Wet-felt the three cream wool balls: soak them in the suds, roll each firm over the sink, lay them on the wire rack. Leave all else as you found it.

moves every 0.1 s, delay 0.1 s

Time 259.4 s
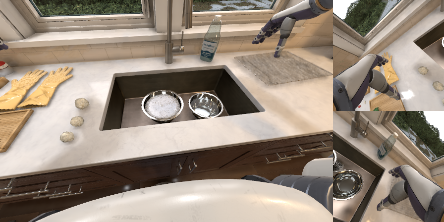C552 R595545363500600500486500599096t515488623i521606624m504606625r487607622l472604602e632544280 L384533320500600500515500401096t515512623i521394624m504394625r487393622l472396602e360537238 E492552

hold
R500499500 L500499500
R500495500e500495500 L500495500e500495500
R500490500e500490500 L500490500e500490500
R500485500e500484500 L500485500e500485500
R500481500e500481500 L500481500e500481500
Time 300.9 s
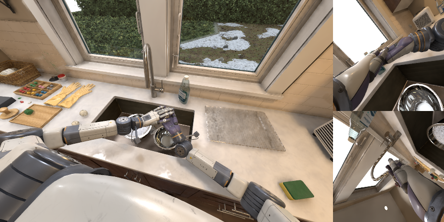C549 R503605349477412541458547577030t556604574i527643597m504654601r482645597l461619590e580622254 L493636347552581528429559462029t555396574i527355595m504348603r483358601l460377585e381587290 E522548

Lm500499499
Li499502502r499497496
L498501499i499502503r500497496
L492501490
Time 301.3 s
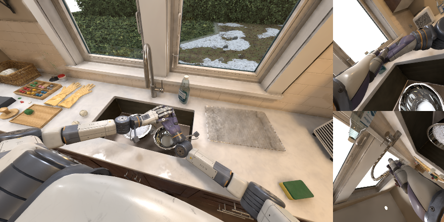C549 R503605349477412541458547577029t556604574i527643597m504654602r482645597l460620588e580622254 L492636347552581528429559461029t555396574i527356595m504347602r483358601l460377585e380587290 E522548

L487501478i499502503
L496502467i499503503
L513501463
L526501477i499502502
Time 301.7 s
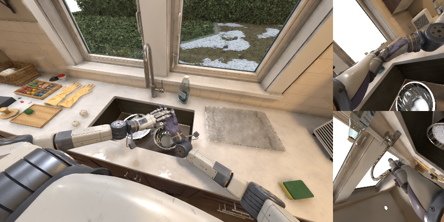C549 R503605349477412541458547577029t556604574i527643597m504653602r482645597l460620588e580622254 L491636339552581528429559461029t555396574i526357598m504345600r483358601l460377585e378587283 E522548

L529501499i500499499r500497496
L517502521
L498502534i501499499r502498497
L479502529m501501502r502497496
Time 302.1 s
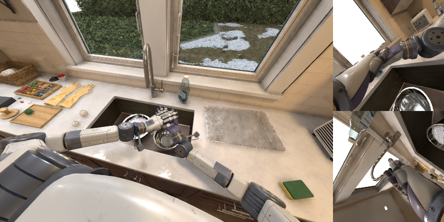C549 R503606349477412541458547577029t556604574i527643597m504653602r482645597l460620588e580622253 L498636342552581528429559461029t555396574i526357597m504346601r482357600l460377585e382590290 E522548

L469501513r500497495
L475501489m500502503r499497496
L490501469m500503502r499498498
L511501465r499497497
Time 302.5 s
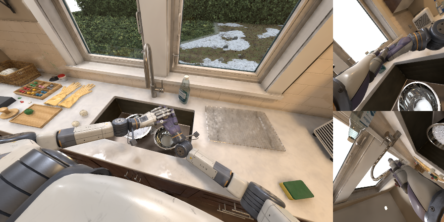C549 R503605349477412541458547577029t556604574i527643597m504653602r482645597l460620588e580622254 L490636342552581528429559461030t555396574i527356596m504346601r483356599l460377585e379587286 E522548

L527501474e508510506
L528501497r500498497
L519502520
L499502532m500499500
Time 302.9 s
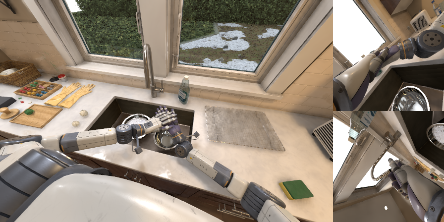C549 R503606349477412541458547577029t556604574i527643597m504653602r482645597l460620588e580622254 L498636336552581528429559461028t555396574i527357597m505348603r481353595l460377585e380591286 E522548

L480501532
L470501515
L473501492r500498498l500501501
L490501472l500499500
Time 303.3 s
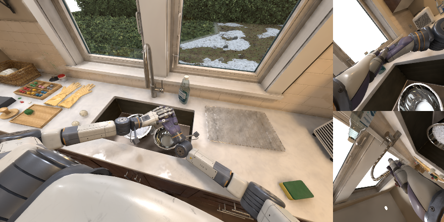C549 R503606349477412541458547577029t556604574i527643597m504653602r482645597l460621588e580622254 L491637345552581528429559461030t555396574i527356596m505346602r482355598l460377585e380588289 E522548

L509501463r500498497
L524501473r500500499
L530501493r500501501l500500499
L519501517m500503503r500502503l500499499
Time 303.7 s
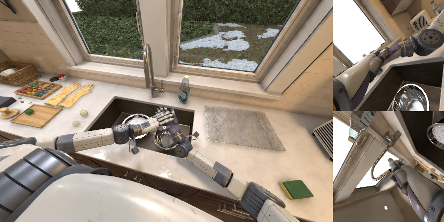C549 R503605349477412541458547577029t556604574i527643597m504653602r482645597l460621588e580622254 L495637335552581528429559461030t555396574i527357597m504345601r482353594l460376585e378590283 E522548

L501502534r500503504
L482502532m500502502
L470501519
L473501494r500500499l500501501
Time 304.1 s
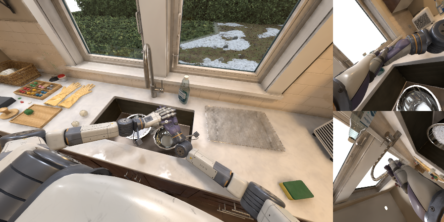C549 R503606349477412541458547577029t556604574i527643597m504653602r482645597l460621588e580622253 L495637345552581528429559461029t555396574i527357597m504347602r482356598l460376584e382590290 E522548

L487501472l499500500
L508501465r500499499l500500499
L524501470m500501501
L528501492m500501502l501501501
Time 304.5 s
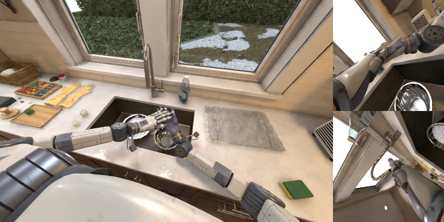C549 R503605349477412541458547577029t556604574i527643597m504653602r482645597l460621588e580622254 L492637337552581528429559461029t555396574i527357597m504346601r482355597l460376585e378589282 E522548

L522501515l500501501
L503502531r502502502l500501501
L484501535m500501501r502502502l500501501
L471501519r501501501l499497496
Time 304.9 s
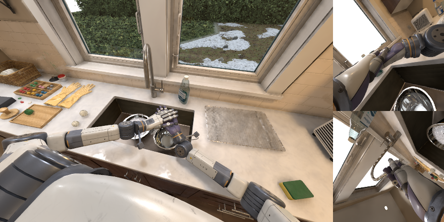C549 R503606349477412541458547577029t556604574i527643597m504653602r482645597l460621588e580622254 L498637342552581528429559461029t555396574i527357597m505346601r482355597l461380589e382592289 E522548

L470501497
Rl500502496 L486502474l499496494
L505501463l500497495
Rl501503496 L522501470l500497495
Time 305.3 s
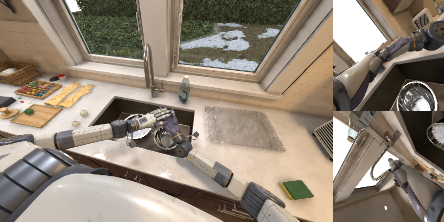C549 R503606349477412542458548577029t556604574i527643597m504653602r482645597l459621587e581622254 L490637340552581528429559461029t555396574i527357597m504346601r483356598l459379587e378588284 E522548

Rl501502496 L530501488m500502502l500498495
Rl500500499 L522501513l500500499
Rl500499500 L506501532l500500499
L485501534
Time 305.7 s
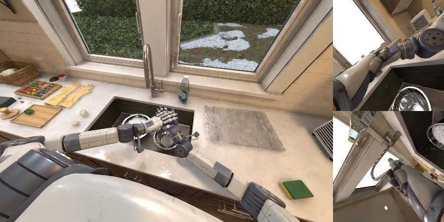C549 R503606349477412541458547577029t556604574i527643597m504653602r482645597l461621588e580622254 L499637338552581528429559461029t555396574i527357597m504347603r482354596l460378585e381593286 E522548

Rl499503496 L471501523
L472501498m500500501
L482501477l500500501
L492501475
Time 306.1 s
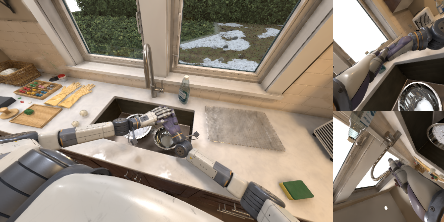C549 R503606349477412541458547577029t556604574i527643597m504653602r482645597l461620588e580622254 L490637344552581528429559461030t555396574i527357597m504345600r483356598l460377584e379588286 E522548

L497501486
Lm500504504
Ll500500499
Lm500504504l500501500
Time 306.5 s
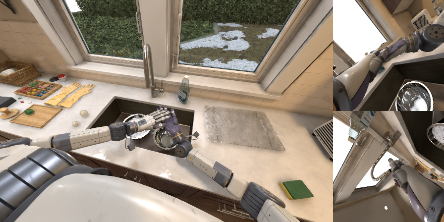C549 R503606349477412541458547577029t556604574i527643597m504653602r482645597l460621588e580622254 L489637339552581528429559461030t555396574i527357597m505345600r483356598l460377585e377588281 E522548

Rr500499501
L507500493m500503503
L521501482m500503504l500499500
L529501486
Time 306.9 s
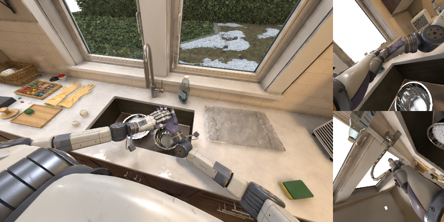C549 R503605349477412541458547577029t556604574i527643597m504653602r482645597l461621588e580622254 L491637337552581528429559461029t555396574i527357597m505347602r483356598l460378585e377588281 E522548

L527501505
L513501525l500500499
L492501536m499501500l500499498
L476501528m499500500l500500499
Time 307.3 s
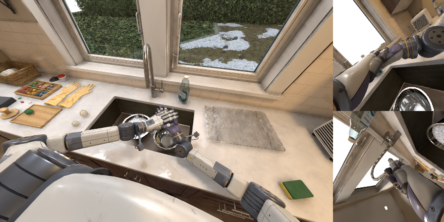C549 R503606349477412541458547577029t556604574i527643597m504653602r482645598l461621588e580622254 L499637340552581528429559461028t555396574i527357597m505348604r482355597l460377585e382593287 E522548

L468501509m499500500l500500501
L478501485
L495501466
L515501465
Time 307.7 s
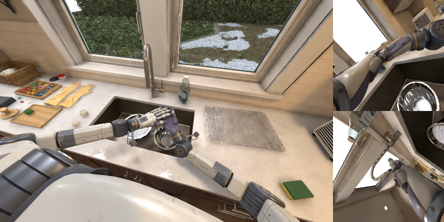C549 R503606349477412541458547577029t556604574i527643597m504653602r482645597l460621588e580622254 L490637342552581528429559461029t555396574i527357597m504346601r483356598l460376585e379588285 E522548

L528501478l501503503
L527500503l500501500
L514501525r500501501
L495502534m500499499r501501502
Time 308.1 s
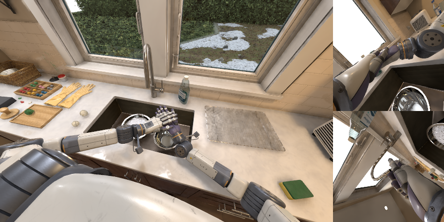C549 R503606349477412541458547577029t556604574i527643597m504653602r482645598l460621588e580622254 L498637337552581528429559461028t555396574i527357597m504348603r482354596l460379586e381594284 E522548

L476501530l500499499
L470501511
L475501486
L493501469
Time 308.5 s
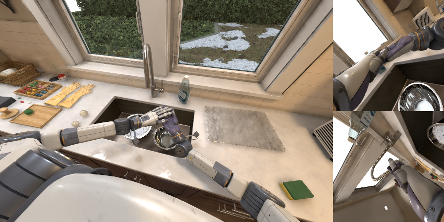C549 R503606349477412541458547577029t556604574i527643597m504654602r482645598l460621588e580622254 L491637345552581528429559461030t555396574i527357597m504345600r483355598l460377585e380588287 E522548

L513500464
L526500477m500502503
L529501499m500502502r500501500e514512519
L516501521e512501528
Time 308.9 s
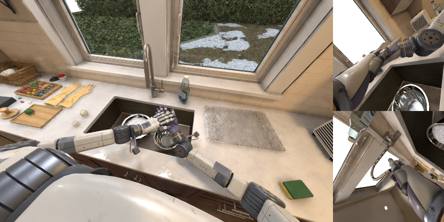C549 R503606349477412541458547577029t556604574i527643597m504653602r482645598l460621588e580622254 L496636335552581528429559461029t555396574i527357597m504346602r481353595l460377585e379592281 E522548

L497501535m500500499r501503502
L479501530r501502502
L469501513r501500501
L475500489r500500501l500500501
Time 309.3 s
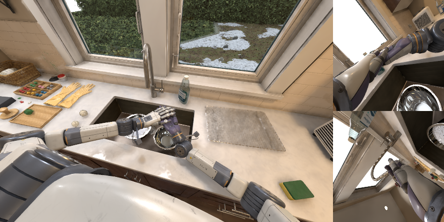C549 R503605349477412541458547577029t556604574i527643597m504653602r482644598l460621588e580622253 L494637345552581528429559461029t556396574i527357597m504346601r482356598l460377585e381590289 E522548

L492500469m500500502r500499500
L512500465
L527501474l501500500
L528501496m500503504
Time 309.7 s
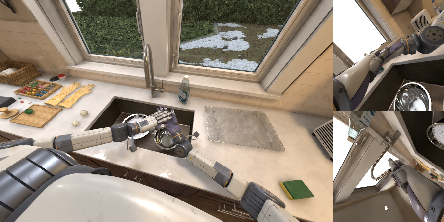C549 R503605349477412541458547577029t556604574i527643597m504653602r482645597l460621588e580622254 L493636336552581528429559461030t556396574i527357597m504345601r482354596l460377585e378589282 E522548

L519501520m500501501r501502502l500499498
L499501533m500500499r502503503l499499498
L480501532m500499498l499499499
L472501514m499500500l499498498
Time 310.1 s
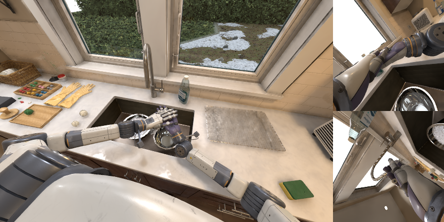C549 R503605349477412541458547577029t556604574i527643597m504653602r482644598l460621588e580622254 L497636343552581528429559461029t556396574i527357597m505346601r483355598l461378587e382592288 E522548

L479501487l500499498
L494500471m500502503r499499500
L507500473m500503503
L512498484l500499498
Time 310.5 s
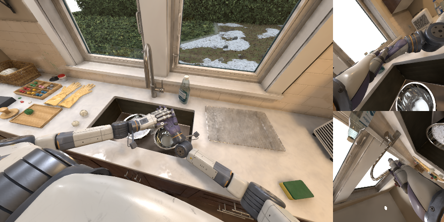C549 R503605349477412541458547577029t556604574i527643597m504653602r482645598l460621587e580622254 L491636339552581528429559461030t556396574i527357597m504345600r482355597l460379587e378589284 E522548

Rl500502497 L508493494r500500499l500498497
Rl500502496 L504481500499501502500r501499499l500498496
Rl500502497 L504468504497501505500m500499499r501500500
L505464507495500509500r500501501l499498497e500459536
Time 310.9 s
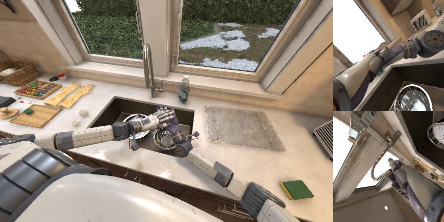C549 R503605349477412541458547577029t556604574i527643597m504653602r482644598l461621588e580622254 L494632337550582527428557461028t556396574i527357597m504348603r482353596l461379588e378588284 E522548

Rl500499500 L505472508494499511500r500501501e504467531
Rl499502497 L505480508494500511500r500501500e508479525
L505482509494500511500e509489521
L506482508494500511500l500498497e512499519
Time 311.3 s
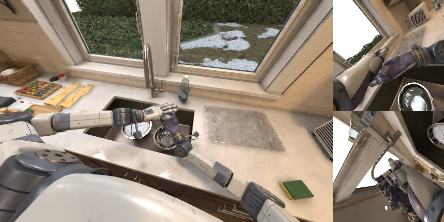C549 R503605349478412541458547577029t556604574i527643597m504653602r482644598l461620589e580622254 L495622340537590521421543457029t556396574i527357597m504347602r483355597l460379588e379575297 E522548

L507481508493500512500e516504521
L510474513490500518500e529507534
L513467517487500522500e543508545
L512469514488501520500
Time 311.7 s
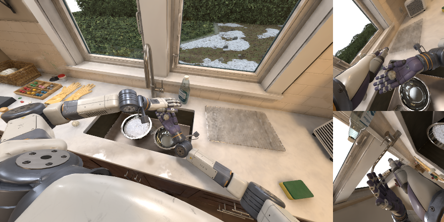C549 R503605349477412541458547577029t556604574i527643597m504653602r482644598l460621588e580622254 L498613344517598510414520453029t556396574i527357597m504347602r483356597l461379588e386576307 E522548

L508479509492501514500
L503490504496500508500
hold
hold
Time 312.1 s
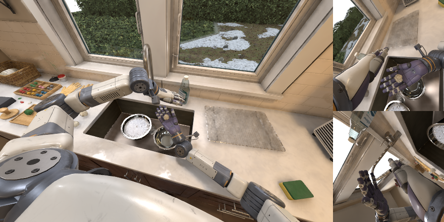C549 R503605349478412541458547577029t556604574i527643597m504653602r482644598l460621588e580622254 L500606347500600499412500453029t556396574i527357597m504347602r483355597l461379588e399577319 E522548

hold
hold
hold
hold
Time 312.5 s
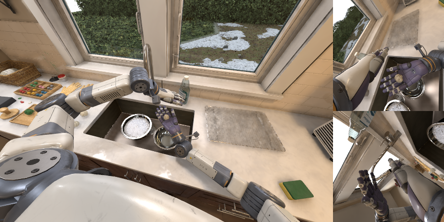C549 R503605349477412541458547577029t556604574i527643597m504653602r482644598l460621588e580622254 L500606347500600500412500452029t556396574i527357597m504347602r483355597l461379588e400577320 E522548

Lt510508504i499504505m500502502r500500501
Lt523533520i497516515m500513511r501505506l500498498
Lt514562538i495525521m500526518r502515514l503503504
L500500500t480585545i495531521m500536518r504523517l507509509
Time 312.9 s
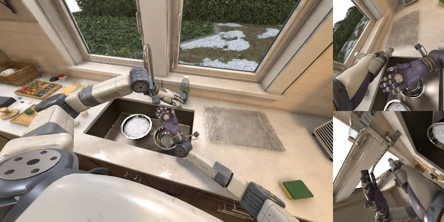C549 R503605349477412541458547577029t556604574i527643597m504653602r482644598l460621588e580622254 L500606347500600500412500452038t573415586i525367608m504355610r483358601l461379588e400577320 E522548

Lt441585530m500530511r504531517l509511511
Lt450555512m500520505l508512510
Lt468529499i500504502r501513505
Lt489510497l502505504
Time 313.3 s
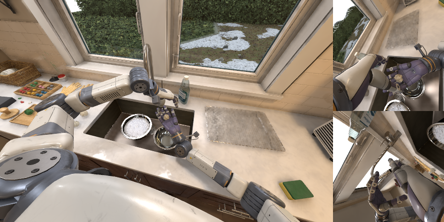C549 R503605349477412541458547577029t556604574i527643597m504653602r482644598l460621588e580622254 L500606347500600500412500452096t524506625i521393624m504391625r487391620l470393600e400577320 E522548

Lt493504498l501503502
Lt496496501i500503501m500503500r500504501
L500503499t498484501i500512501m500513500r500513500l501508504
L500507499i500512501m500513500
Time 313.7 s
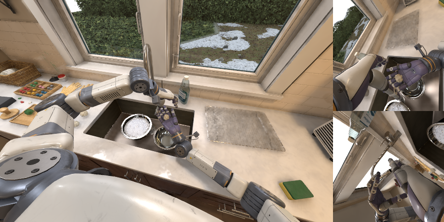C549 R503605349477412541458547577029t556604574i527643597m504653602r482644598l460621588e580622254 L500606347500600500412500452096t515509624i521396625m504395625r487395622l472397603e400577320 E522548

L499509498t500490499i500512500m500513500r500511500
L499509499t500490500i500511500m500512501r500513500l500508504
L500508498t500487500i500512500m500512500r500513500l500519503
L500508498t500487500i500511500m500512500r500512500
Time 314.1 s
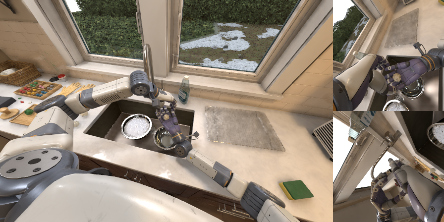C549 R503605349477412541458547577029t556604574i527643597m504653602r482644598l460621588e580622254 L500609346500600500412500452064t515492624i521414626m504413626r487413622l472408608e399578319 E522548

L500507499t500501500i500500499m500501500r500505500l500507500
L500507499t500497500i500502500m500501500r500505500l500502500
L500507499i500505500m500505500r500504500
L500508498t500496500i500505500m500505500
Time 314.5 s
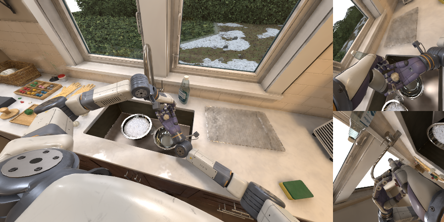C549 R503605349477412541458547577029t556604574i527643597m504653602r482644598l460621588e580622254 L500612346500600500412500452051t515485624i521419625m504419625r487422621l472421609e399579318 E522548

L500507499t500501500i500501500m500501500
L500505499t500495500i500502500m500501500
L500505500t500499500i500501500
L500508500t500495500i500503500m500503500r500504500l500505500
